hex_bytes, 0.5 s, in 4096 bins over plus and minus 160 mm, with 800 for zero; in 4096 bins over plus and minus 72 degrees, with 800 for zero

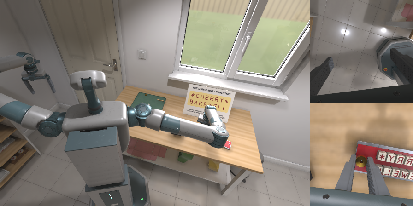R 445 1066 819, 0 100 0, 90 0 -43, 24. L -783 735 894, 0 100 0, 98 0 18, 128. Base. Camera 1112, 3 67 74, 100 -4 0

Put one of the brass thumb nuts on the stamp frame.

8047FF850800800800FFF800800800800800800000800800800
